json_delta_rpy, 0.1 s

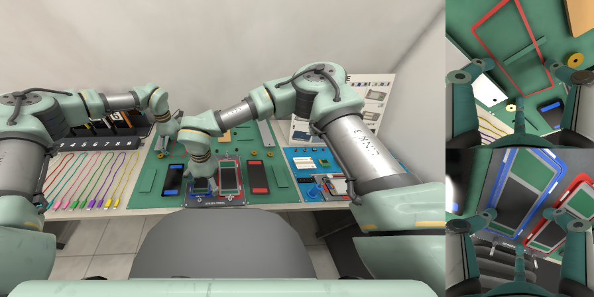R 378 58 33, 0 -4 -100, 3 -100 4, 87, tips 0 -51 147, 45 26 146, -45 26 147. L 574 217 17, 0 -7 -100, 2 -100 7, 94, tips 0 55 146, 48 -27 147, -48 -27 146. Base. Head 0 48. Camera 105 1 517, 67 0 -75, 0 -100 0

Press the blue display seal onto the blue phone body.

{"right": {"position": {"x": 1.2, "y": 0.6, "z": 0.3}}}
